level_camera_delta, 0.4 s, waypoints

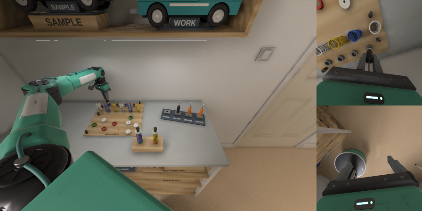R 552 516 6, 0 100 0, 86 0 -51, 110. L -407 567 735, -1 100 0, -86 0 51, 20. Base. Head 31 41. Camera 661, 0 66 75, 100 0 0

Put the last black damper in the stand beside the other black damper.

R500500500500500500500 L505432500500500500480 B500500500 E499500
